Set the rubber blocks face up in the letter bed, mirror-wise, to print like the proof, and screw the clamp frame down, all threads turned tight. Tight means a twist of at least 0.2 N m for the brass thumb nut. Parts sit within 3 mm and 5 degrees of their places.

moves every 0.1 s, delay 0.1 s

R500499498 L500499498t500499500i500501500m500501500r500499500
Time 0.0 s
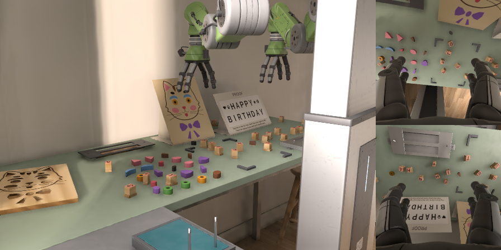C513 R591537633500600500432500427126t518426647i518574647m482574647r482426647e600498560 L510541590500600500568500573126t518574647i518426647m482426647r482574647e526493516

Rt500506500i500494500m500494500r500506500 Lt500494500i500506500m500506500r500494500
Rt500512500i500489500m500489500r500511500 Lt500488500i500512500m500512500r500488500
R500499499i500489500m500489500r500511500 L500500499t500488500i500512500m500512500r500488500
Rt500509499i500489499m500489499r500511499 Lt500491500i500511500m500511500r500489500
Rt500506500i500489500m500489500r500511500 Lt500494500i500511500m500511500r500489500
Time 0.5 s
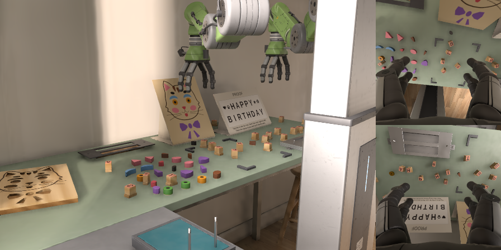C513 R591537633500600500432500427109t518438647i518563647m482563647r482437647e600498560 L510541590500600500568500573107t518562647i518438647m482438647r482562647e526493516

Rt500505500i500489500m500489500r500511500 Lt500495500i500511500m500511500r500489500
Rt500506500i500488500m500488500r500512500 Lt500495500i500511500m500511500r500489500
Rt500507500i500489500m500489500r500511500 Lt500494500i500511500m500511500r500489500
Rt500508500i500489500m500489500r500511500 L500499498t500493500i500511500m500511500r500489500
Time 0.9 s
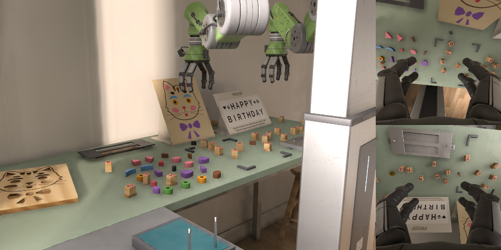C513 R591537633500600500432500427091t518444647i518551647m482551647r482449647e600498560 L510541590500600500568500573090t518556647i518449647m482449647r482551647e526493516

R500499497t500508500i500488500m500488500r500512500 L500499497t500492500i500511500m500511500r500489500
Rt500508500i500488500m500488500r500512500 Lt500491500i500512500m500512500r500488500
Rt500509500i500488500m500488500r500512500 L500499498t500491500i500512500m500512500r500488500
Rt500509500i500488500m500488500r500512500 Lt500491500i500512500m500512500r500488500
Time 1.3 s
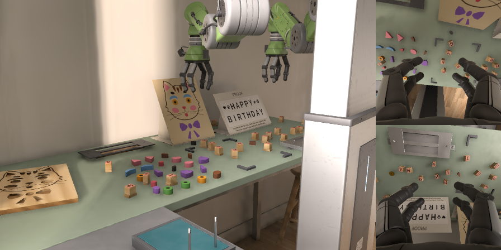C513 R591537633500600500432500427065t518455647i518536647m482536647r482464647e600498560 L510541590500600500568500573065t518545647i518464647m482464647r482536647e526493516

Rt500510500i500495500m500495500r500505500 Lt500490500i500505500m500505500r500494500
Rt500512500i500494500m500494500r500506500 Lt500488500i500506500m500506500r500494500
Rt500512500 Lt500488500
Rt500503499i500493498m500493498r500507498 Lt500496499i500508498m500508498r500492498
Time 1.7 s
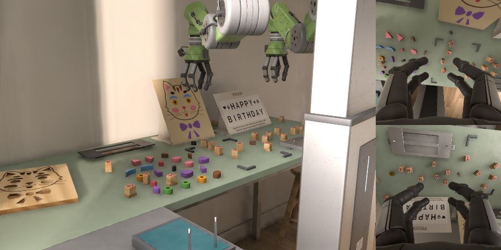C513 R591537633500600500432500427047t518466647i518528647m482528647r482472647e600498560 L510541590500600500568500573047t518534647i518472647m482472647r482528647e526493516

Rt500501500i500499500m500499500r500501500 Lt500499500i500501500m500501500r500499500
R498500498t500501500i500499500m500499500r500501500 L499499497t500497499i500503499m500503499r500497499
R490504499500496500500t500511498i500488497m500488497r500512497 L494500494500497500500t500488497i500512496m500512496r500488496
R479509500500491500500t500519494i500476491m500476491r500524491 L488502490500493500500t500498500i500499500m500499500r500502500
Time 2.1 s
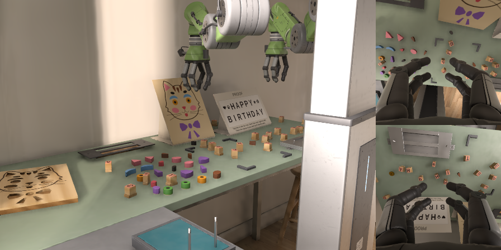C513 R590537633500600500432500426037t518472647i518524646m482524646r482476646e599498560 L510541589500600500568500574035t518527646i518477646m482477646r482523646e525494515

R466515500500486500500t500500501i500501500m500501500r500499500 L480504486500488500500t500500501r500504501
R457518498501482500500t500495502i500511503m500511503r500489503 L474505482500484500500
R450521494501478500500 L468506478500481500500i500496501m500496501
R446523489500475501500 L464507474500478500500
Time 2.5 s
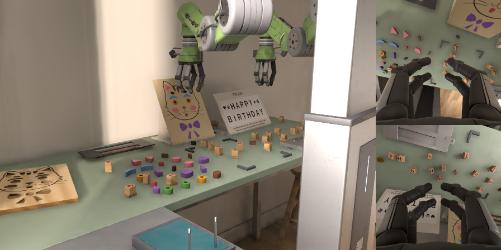C513 R578543633501600500447500415023t518478646i518517645m482517645r482483645e598501561 L502542585500600500555500583032t518525647i518477646m482477646r482524646e524495512

R444524481500472501500 L460507471500476500500
R444523474501469501500 L458508470500475500500
R446521465501467501500 L456509468500473501500
R449519458500466501500 L454509467500471501500
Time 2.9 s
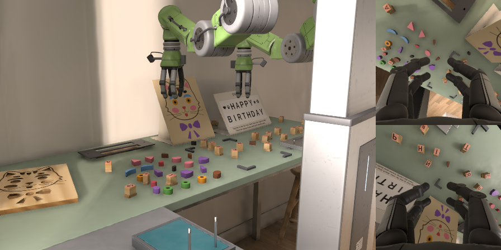C513 R552554624501600500490500401034t518475646i518525647m482525647r482475647e593507561 L484546572501600500520499598034t518525647i518475646m482475646r482525646e519500504

R453518452500464501500 L451509466500470501500
R457516447500463501500 L449510465499470500500
R462514443500462500500 L449510465499470500500
R465512441500462500500 L450510465499469501500
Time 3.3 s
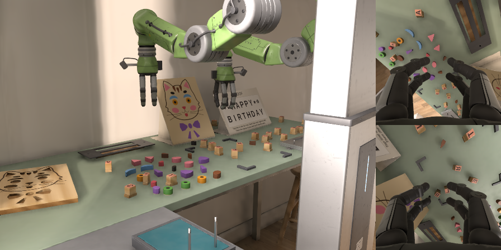C513 R533562604502600501541500409034t518475646i518525647m482525647r482475647e593509556 L463550557501600500476500597034t518525647i518475646m482475646r482525646e512502501

R468511439500462501500 L450510465500469501500
R470510437499461501500 L449509464500469501500
R472509437499461500500e494498494 L449509465500469501500
R473509436500462500500 L449509466499469501500
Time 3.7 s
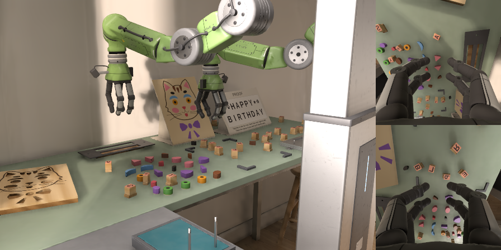C513 R521566582502600502579500438034t518475646i518525647m482525647r482475647e592510554 L444554544501600501440500580034t518525647i518475646m482475646r482525646e505503499

R475509435500463501500 L450509466499469501500
R476509435499463501500 L451509467500470501500
R477510435499464501500 L453509468500471501500
R477511435499465501500 L455508469500473502500
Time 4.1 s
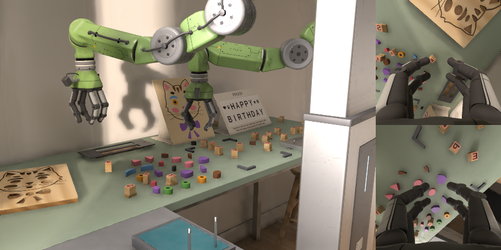C513 R510570555501600504599499488034t518475646i518525647m482525647r482475647e587510551 L423559530501600500411501546034t518525647i518475646m482475646r482525646e492502497

R478512436499467501500 L458507471499474502500
R479513437499470501500 L461506473499475501500
R481516439499472501500 L464505476500478501500
R482518443499475501500 L467505479500480501500
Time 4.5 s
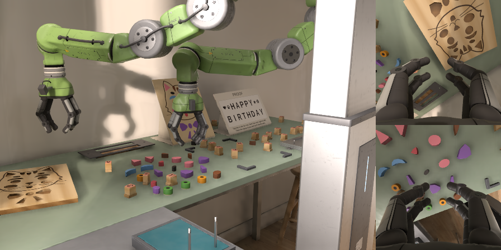C513 R501576529499600504594499534034t518475646i518525647m482525647r482475647e576510544 L405562517501600500400501509034t518525647i518475646m482475646r482525646e478497495

R485521451499479501500 L473504482500483502500
R488522460499483501500 L479502486500487502500
R492521473498488501500 L487501492500491501500
R496517484498493501500 L493499496500495501500
